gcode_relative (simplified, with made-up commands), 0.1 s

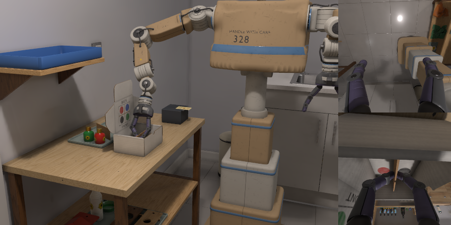R 382 -433 46, 49 3 -87, -1 100 3, 0, tips 0 -7 145, 0 8 146. L 278 300 217, 0 0 -100, 0 -100 0, 126, tips 0 75 146, 0 -74 147. Base. Camera 1704 236 574, -89 -36 -27, -37 93 0

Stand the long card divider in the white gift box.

T1 G91 G1 X0.0 Y0.0 Z0.0 A0.0 B0.0 C0.0 S3.7
T1 M100 (thumb) 0.0 -2.0 0.1
T1 M100 (index) 0.0 1.6 0.1
